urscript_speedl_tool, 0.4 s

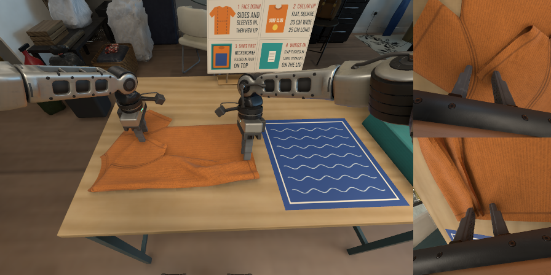R 123 470 330, 1 91 -42, -2 42 91, 27. L -220 475 416, 0 100 0, 3 0 -100, 36. Base. Head 0 50. Camera 1296, 0 77 64, 100 0 0

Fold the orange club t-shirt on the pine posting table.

speedl(in_tool([-0.001, -0.001, 0.002, 0.00, 0.00, 0.00]), a=5) # right
rq_move(204) # right
speedl(in_tool([-0.001, 0.001, 0.003, 0.00, 0.00, 0.00]), a=5) # left
rq_move(184) # left
set_base([0.000, 0.000, 0.000])
set_head([0.00, 0.00])
